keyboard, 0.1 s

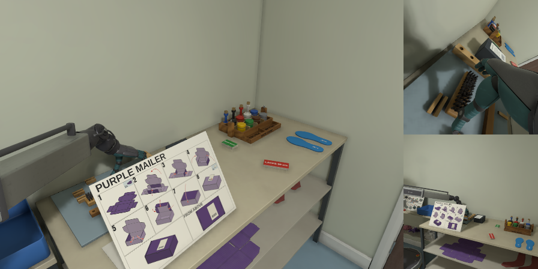R -316 622 905, 0 100 0, 74 1 68, 93, tips 15 -28 113, 21 120 108, 4 122 112, -12 120 110, -29 116 87. Base. Camera 675, -1 46 89, 100 2 0

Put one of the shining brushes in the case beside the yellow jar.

> f4 thumb 0 1 2 index 0 1 -1 middle 0 2 -1
